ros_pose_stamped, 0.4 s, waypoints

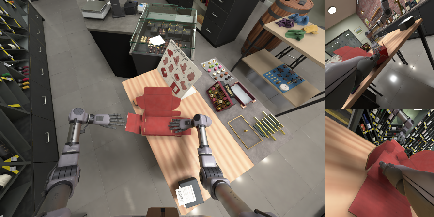R 429 -151 857, 2 10 -99, 4 99 10, 30, tips 55 104 74, 30 143 97, 5 155 100, -20 145 97, -44 122 85. L 432 369 951, 2 -22 -98, -7 97 -22, 28, tips 55 -104 74, 30 -141 100, 5 -154 101, -20 -144 98, -44 -122 85. Base. Head 0 66. Camera 220 0 1729, 41 0 -91, 0 -100 0
right_pose: {position: {x: 0.4294, y: -0.1510, z: 0.8570}, orientation: {x: 0.023, y: 0.998, z: 0.052, w: 0.010}}
right_gripper: {position: 0.0300}
right_thumb: {thumb_x: 0.0551, thumb_y: 0.1038, thumb_z: 0.0743}
right_index: {index_x: 0.0303, index_y: 0.1431, index_z: 0.0969}
right_middle: {middle_x: 0.0050, middle_y: 0.1547, middle_z: 0.1003}
right_ring: {ring_x: -0.0201, ring_y: 0.1449, ring_z: 0.0970}
right_little: {little_x: -0.0443, little_y: 0.1222, little_z: 0.0852}
left_pose: {position: {x: 0.4321, y: 0.3691, z: 0.9506}, orientation: {x: -0.037, y: 0.993, z: -0.110, w: 0.007}}
left_gripper: {position: 0.0281}
left_thumb: {thumb_x: 0.0552, thumb_y: -0.1039, thumb_z: 0.0742}
left_index: {index_x: 0.0299, index_y: -0.1406, index_z: 0.1005}
left_middle: {middle_x: 0.0050, middle_y: -0.1535, middle_z: 0.1012}
left_ring: {ring_x: -0.0201, ring_y: -0.1442, ring_z: 0.0979}
left_little: {little_x: -0.0443, little_y: -0.1221, little_z: 0.0852}
base: {forward: 0.0000, left: 0.0000, turn_left: 0.000}
head: {pan: 0.001, tilt: 1.153}

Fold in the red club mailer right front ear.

right_pose: {position: {x: 0.4243, y: -0.1565, z: 0.8450}, orientation: {x: 0.028, y: 1.000, z: 0.008, w: 0.000}}
right_gripper: {position: 0.0154}
right_index: {index_x: 0.0293, index_y: 0.1410, index_z: 0.0999}
right_middle: {middle_x: 0.0050, middle_y: 0.1256, middle_z: 0.1239}
right_ring: {ring_x: -0.0204, ring_y: 0.1451, ring_z: 0.0972}
right_little: {little_x: -0.0444, little_y: 0.1216, little_z: 0.0856}
left_pose: {position: {x: 0.4346, y: 0.3065, z: 0.9859}, orientation: {x: -0.004, y: 0.998, z: -0.056, w: -0.022}}
left_thumb: {thumb_x: 0.0550, thumb_y: -0.1039, thumb_z: 0.0747}
left_index: {index_x: 0.0300, index_y: -0.1431, index_z: 0.0969}
left_middle: {middle_x: 0.0050, middle_y: -0.1534, middle_z: 0.1009}
left_ring: {ring_x: -0.0203, ring_y: -0.1444, ring_z: 0.0978}
left_little: {little_x: -0.0441, little_y: -0.1220, little_z: 0.0848}
base: {forward: -0.0001, left: -0.0002, turn_left: 0.000}
head: {pan: -0.001, tilt: 1.153}
